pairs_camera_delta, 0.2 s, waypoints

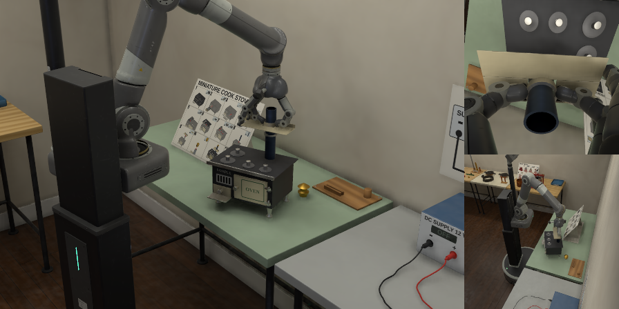R 128 -103 2115, 0 91 43, -87 -21 45, 38, tips 0 -31 158, 30 96 175, 0 30 160, -30 94 176. Base. Camera 1057, 0 -91 -41

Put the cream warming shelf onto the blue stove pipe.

position x=+0 y=+17 z=+7 rotation rx=+0.1 ry=+0.0 rz=-0.2 grip=-15 thumb thumb_x=+0 thumb_y=+18 thumb_z=-9 index index_x=+0 index_y=-1 index_z=+1 middle middle_x=+0 middle_y=-28 middle_z=-14 ring ring_x=+0 ring_y=+0 ring_z=+0 | base forward=+0 left=+0 turn_left=+0.0
